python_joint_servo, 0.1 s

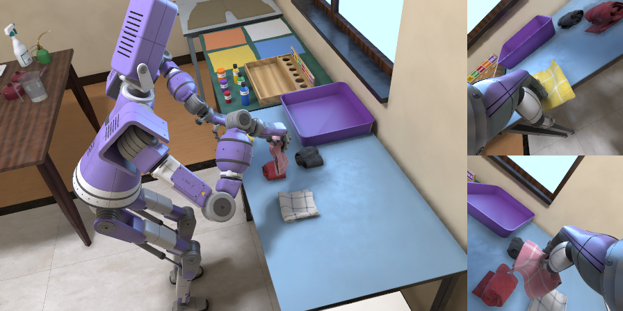R joints 65 28 -39 125 16 -95 44, 527 -93 942, 20 1 -98, 98 7 20, 0, tips 16 42 123, 21 55 127, 4 52 124, -13 47 122. L joints 75 75 -92 138 10 -63 85, 357 230 779, -3 0 -100, -100 1 3, 46, tips 15 -17 125, 21 -78 126, 4 -78 126, -13 -77 121. Torso joints 405. Base. Camera 268 -1152 1876, 6 75 -66, 97 -19 -13
right.servo_j([1.137, 0.493, -0.677, 2.179, 0.276, -1.657, 0.769])
right.gripper.move(0.000)
right.move_thumb(0.016, 0.042, 0.123)
right.move_index(0.021, 0.055, 0.127)
right.move_middle(0.004, 0.052, 0.124)
right.move_ring(-0.013, 0.047, 0.122)
left.servo_j([1.305, 1.314, -1.608, 2.402, 0.177, -1.092, 1.490])
left.gripper.move(0.046)
left.move_thumb(0.015, -0.017, 0.125)
left.move_index(0.021, -0.078, 0.126)
left.move_middle(0.004, -0.078, 0.126)
left.move_ring(-0.013, -0.077, 0.121)
torso.move(0.405)
base.move(0.000, 0.000, 0.000)

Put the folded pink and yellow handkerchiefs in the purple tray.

right.move_thumb(0.016, 0.050, 0.121)
right.move_index(0.020, 0.044, 0.123)
right.move_middle(0.005, 0.051, 0.123)
left.servo_j([1.193, 1.322, -1.632, 2.413, -0.143, -1.093, 1.645])
left.gripper.move(0.045)
left.move_ring(-0.013, -0.078, 0.121)
